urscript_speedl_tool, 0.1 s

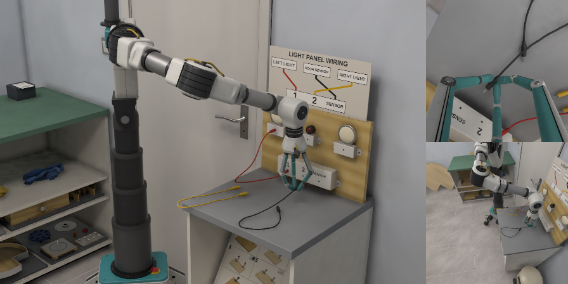R 284 862 1832, 7 99 8, -85 2 53, 6, tips 0 -14 198, 4 4 198, -7 4 197. Base. Camera 927, 0 35 94, 100 0 0

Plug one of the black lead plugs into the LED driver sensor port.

speedl(in_tool([-0.083, -0.022, 0.044, 0.02, -0.10, 0.08]), a=5)
rq_move(255)
set_thumb([0.000, 0.000, 0.000])
set_index([0.000, 0.000, 0.000])
set_middle([0.000, 0.000, 0.000])
set_base([0.000, 0.000, 0.00])
